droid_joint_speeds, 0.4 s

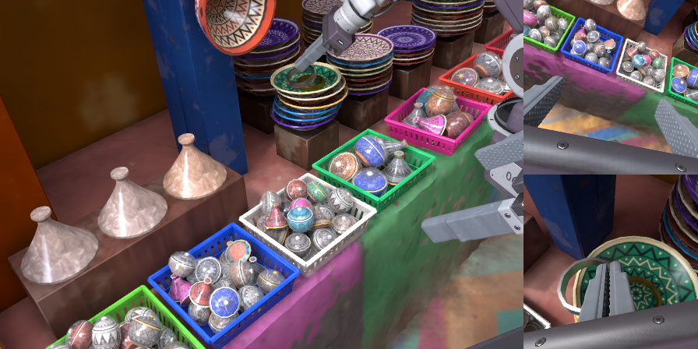R joints 83 42 97 79 32 50, 260 -702 289, 57 -42 -70, -41 -89 19, 3. L joints 2 -5 128 57 55 87, 368 16 453, 27 -68 -68, -87 -48 14, 110. Torso joints 503. Camera 668 335 790, -21 -78 -59, -94 32 -10

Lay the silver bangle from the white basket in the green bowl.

[0.01, 0.38, -0.67, -0.52, -0.05, 1.07, 1.00, 0.00, 0.00, 0.00, 0.00, 0.00, 0.00, 0.00, 0.000]
